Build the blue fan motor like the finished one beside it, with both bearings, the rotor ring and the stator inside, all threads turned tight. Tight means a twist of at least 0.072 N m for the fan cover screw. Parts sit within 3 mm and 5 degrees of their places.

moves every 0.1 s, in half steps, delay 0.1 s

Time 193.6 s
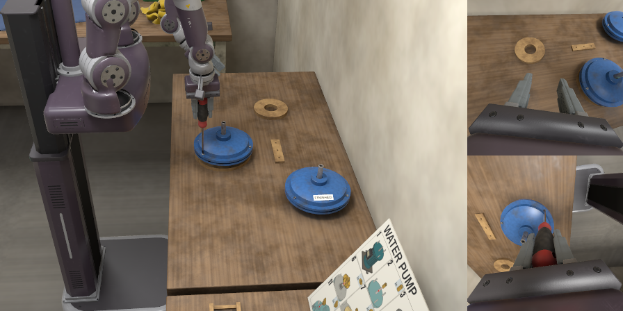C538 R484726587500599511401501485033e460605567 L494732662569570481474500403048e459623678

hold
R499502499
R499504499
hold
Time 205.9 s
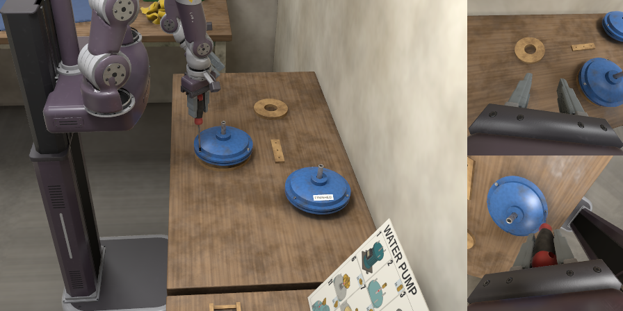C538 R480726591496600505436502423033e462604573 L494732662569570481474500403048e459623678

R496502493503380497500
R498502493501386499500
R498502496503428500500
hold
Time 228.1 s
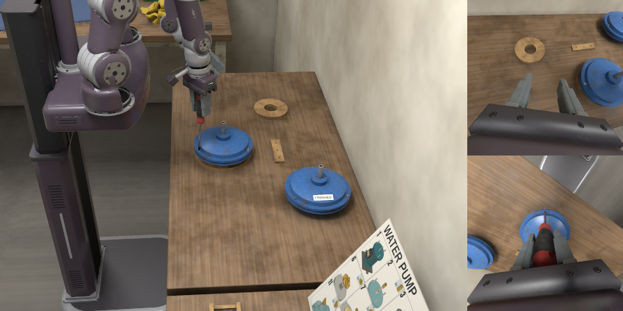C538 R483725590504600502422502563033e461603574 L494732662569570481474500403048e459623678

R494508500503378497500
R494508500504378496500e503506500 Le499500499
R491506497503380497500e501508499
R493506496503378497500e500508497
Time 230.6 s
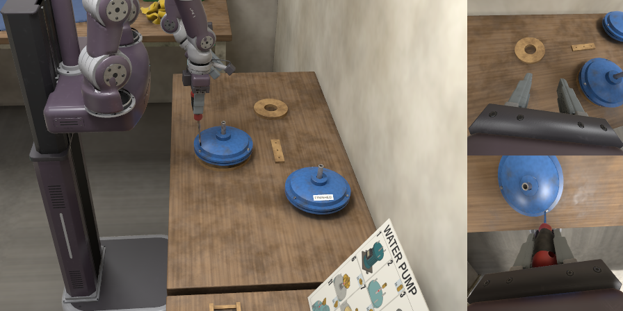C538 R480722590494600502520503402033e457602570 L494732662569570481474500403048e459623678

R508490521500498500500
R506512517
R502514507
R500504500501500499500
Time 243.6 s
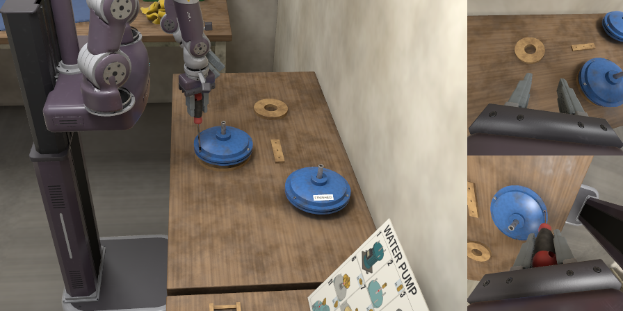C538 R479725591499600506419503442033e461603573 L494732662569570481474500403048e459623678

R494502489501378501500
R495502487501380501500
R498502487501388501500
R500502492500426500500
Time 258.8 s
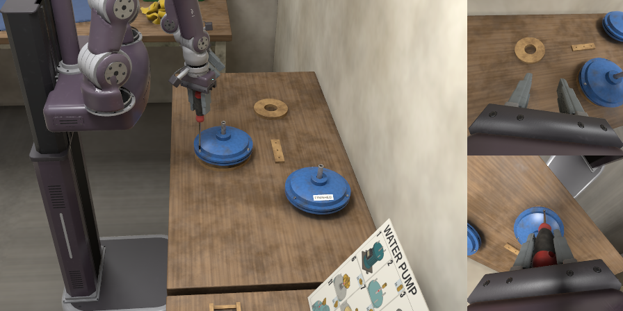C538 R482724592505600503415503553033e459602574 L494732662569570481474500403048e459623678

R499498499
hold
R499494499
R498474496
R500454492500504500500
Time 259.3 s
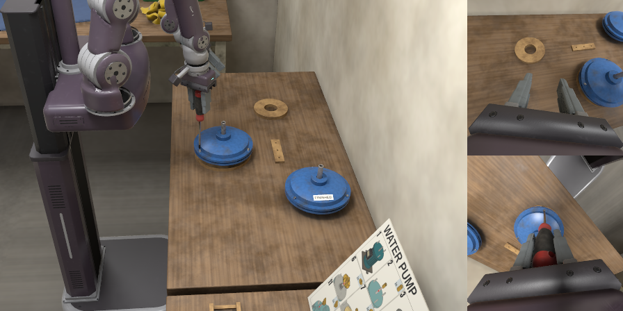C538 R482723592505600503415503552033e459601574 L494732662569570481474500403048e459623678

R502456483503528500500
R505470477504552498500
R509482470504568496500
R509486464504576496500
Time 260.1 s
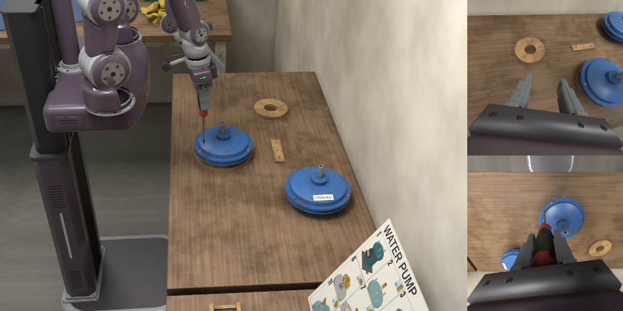C538 R486713581512599504481499598033e452594563 L494732662569570481474500403048e459623678

R510486463508578497500
R509486462508578497500
R509486462511578497500
R510486463513578495500
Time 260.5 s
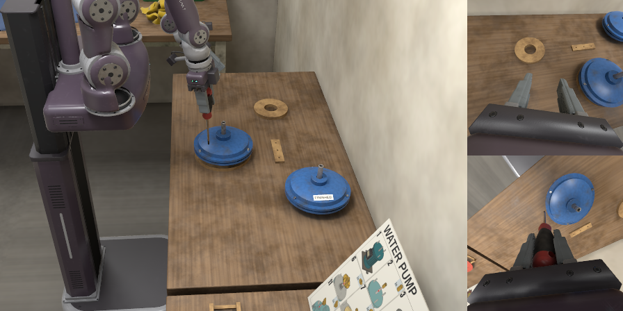C538 R488710573515599503537491592033e449593558 L494732662569570481474500403048e459623678

R510488463513576495500
R510488463513576495500
R510486463514576497500
R510486463514576497500
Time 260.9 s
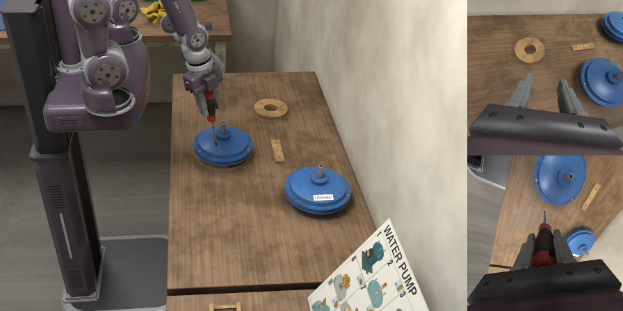C538 R491708566520598504580482556033e446592553 L494732662569570481474500403048e459623678

R510486463514576497500
R510488463517576497500
R510486463517576497500
R512486461517576497500
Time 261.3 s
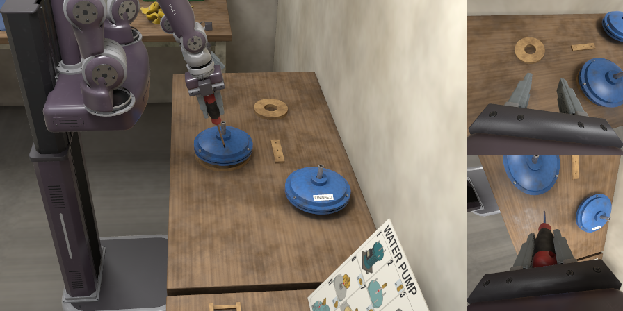C538 R494705558524597504597476502033e443591550 L494732662569570481474500403048e459623678

R510486463518574495500
R510488463518574495500
R510488463520574497500
R510488463520574497500
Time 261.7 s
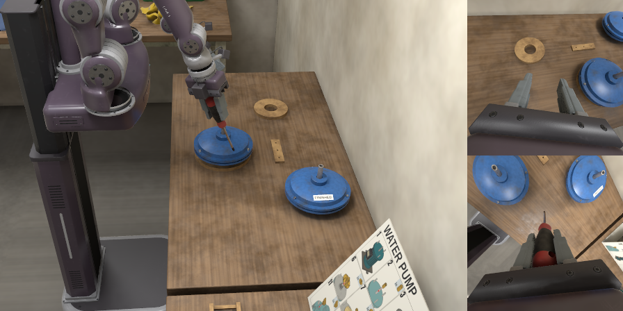C538 R496703550528596503582478447033e441591547 L494732662569570481474500403048e459623678

R510488463521574495500e504490490 Le499500499
R510488463521572495500
R508488466520564497500
R505490472518556498500
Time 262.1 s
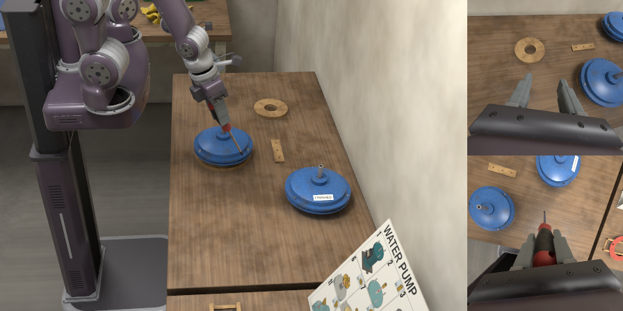C538 R499700543532595503542489410033e441589545 L494732662569570481474500403048e459623678

R506490476516548498500
R506492479513540498500
R502496486507524498500
hold
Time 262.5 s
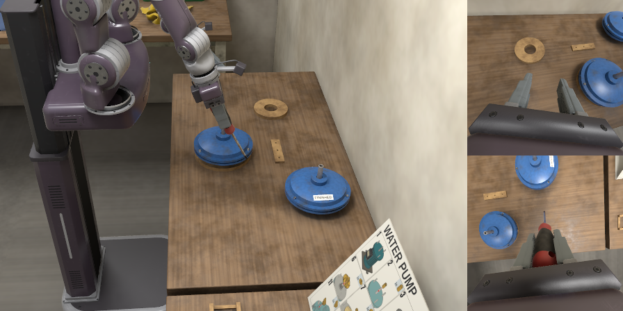C538 R501699538533594503510499401033e441589544 L494732662569570481474500403048e459623678

hold
hold
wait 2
R499498501501500499500
hold
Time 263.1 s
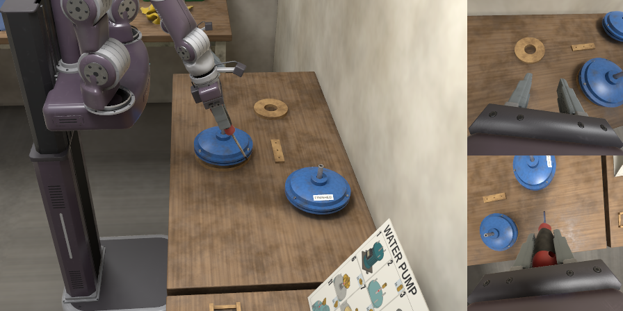C538 R501699538534594503509500400033e441589544 L494732662569570482474500403048e459623678

hold
hold
L495496479509520503471e495490482
L490494455517542502500e495480468
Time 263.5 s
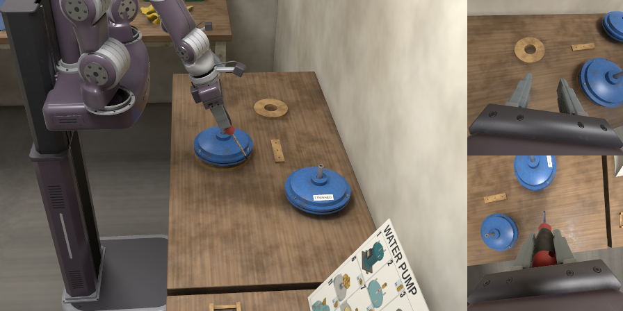C538 R501699538534594503509500400033e441589544 L494732662569570482474500403048e459623678

L485492434526562502500e500476459
L481490421528578499500e509474459
L479490417525586496500e514476461
L477490420524590492500
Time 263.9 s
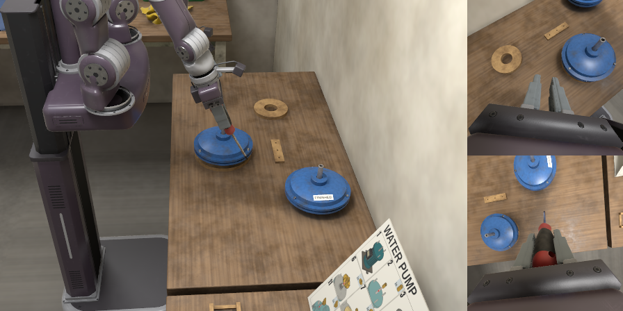C538 R501699538534594503509500400033e440589544 L491731647554576464431516429019e459618670

L475492427521590490500
L471494431522590488500
L469496440524590487500
L466498446524590484500
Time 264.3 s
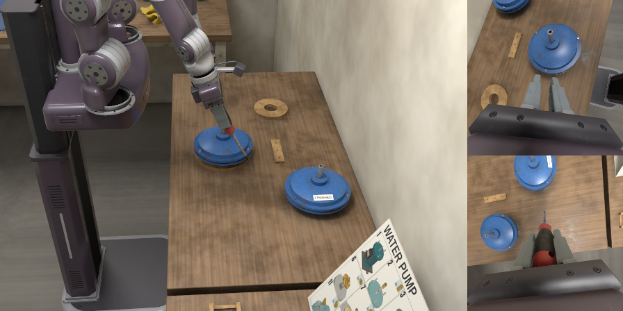C538 R501699538534594503509500400033e441589544 L486730632531581449405530489019e462614661

L466500454519588482500
L465500459515590484500
L465500464512590484500
L471500470511588483500
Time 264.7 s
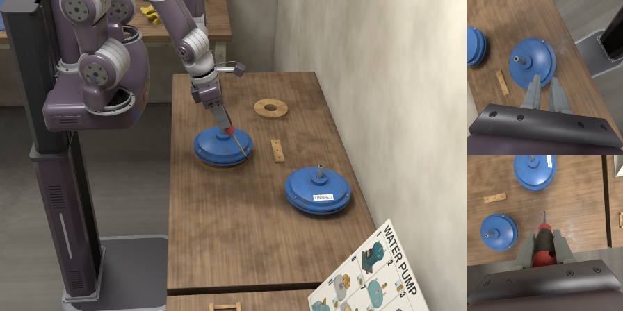C538 R501699538534594503509500400033e440589544 L479730622506586449424537553019e465612651

L475500474512588478500
L477500478511588477500
L478500479509588479500
R497498500 L481500482508588480500
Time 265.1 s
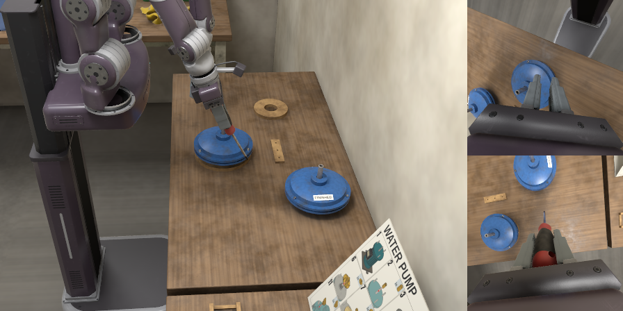C538 R501699538534594503509500400033e441589544 L475730617489590458480539590019e466610642

L487500482507588481500
L490500482504590482500
L494500480502590480500
L499500480499590477500
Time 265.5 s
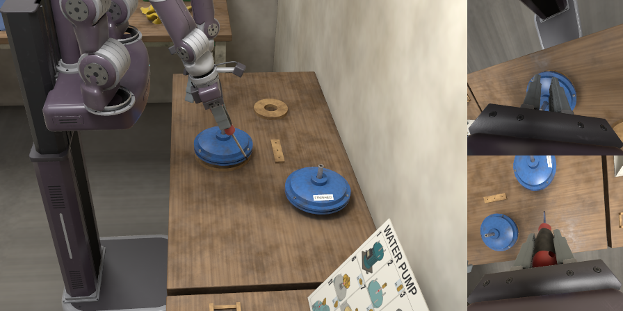C538 R501699538534594503509500400033e440589544 L472730613479594474544533583019e465609633

L502502477499588477500
L504506476502588480500
L506512470502590483500
L505522466501590484500
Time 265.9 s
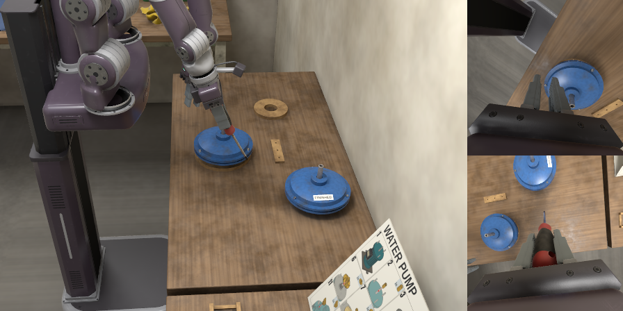C538 R501699538534594503509500400033e440589544 L473731608481597488590522536019e463609624

L505534460497588483500
L506542456494588483500
L507552452492590482500
L504556452494584483500
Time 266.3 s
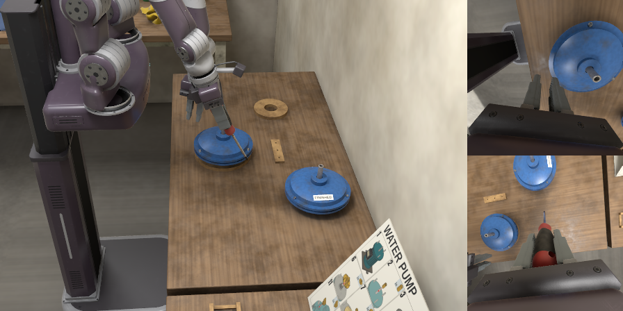C538 R501699538534594503509500400033e440589544 L475739599488599497595511472019e463615613

L502538469495552490500
L500512489498518496500
hold
hold
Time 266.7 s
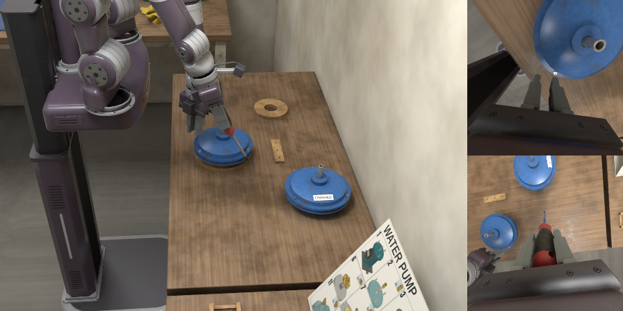C538 R501699538534594503509500400033e440589544 L476746593493600498582505442019e464622606

L501522484500534494500
L503546467500566489500
L502550466500558489500
L502538477500528494500
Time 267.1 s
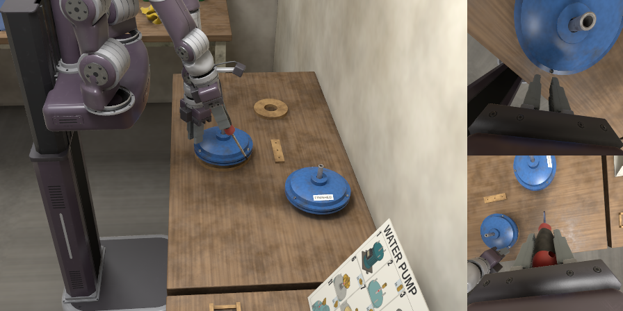C538 R501699538534594503509500400033e440589544 L477752589498600500562501421019e464626602

L501522490500510497500
hold
hold
hold
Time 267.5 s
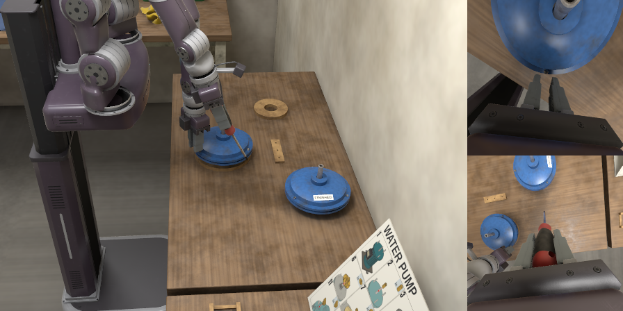C538 R501699538534594503509500400033e440589544 L477756587499600500556501417019e464631598

hold
hold
L499498504
hold
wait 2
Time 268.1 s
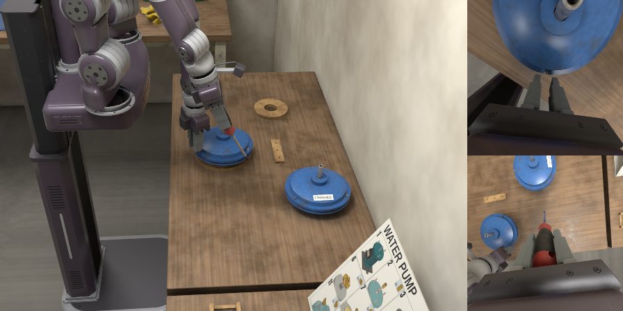C538 R501699538534594503509500400033e440589544 L477756587499600500556500417019e464631599

L500510503
L503520503
L503522503
L500516503
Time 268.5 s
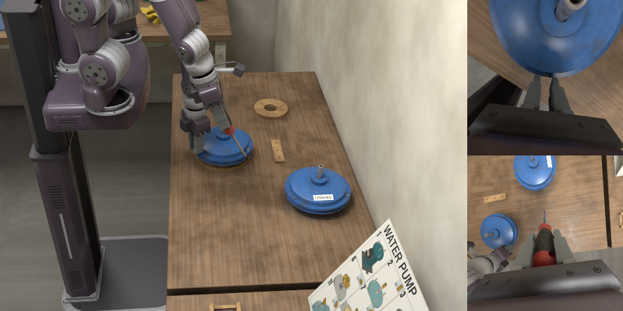C538 R501699538534594503509500400033e440589544 L478759587499600500556501417019e465633598

L497510503
hold
L499498501
L499498501500500500481
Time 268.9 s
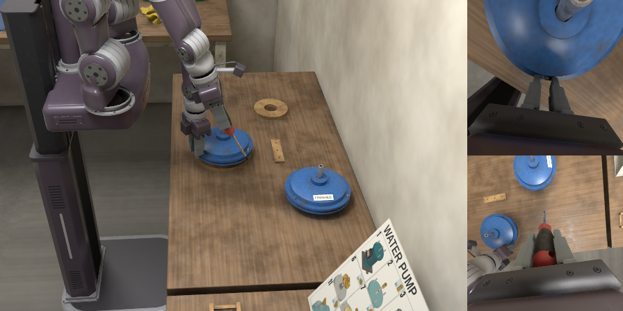C538 R501699538534594503509500400033e440589544 L478761587499600500556501417019e466636598

hold
hold
L499498501
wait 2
L499490501
L499484501
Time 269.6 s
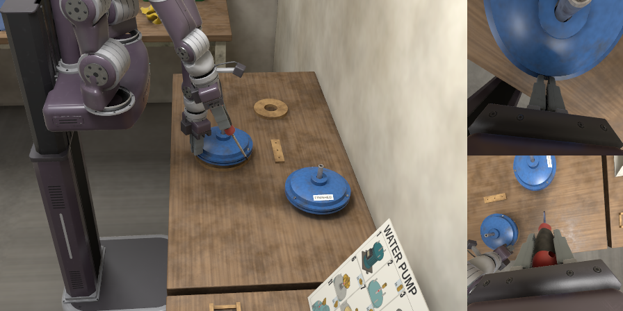C538 R501699538534594503509500400033e440589544 L478761587499600500556501417008e466636598

L499486501
hold
hold
hold
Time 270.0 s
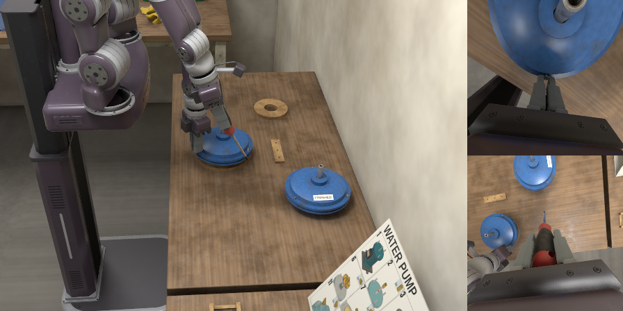C538 R501699538534594503509500400033e440589544 L478759587499600500556501417008e465634598

L499504501
L499510501
L497512503
L497510503
L499506501
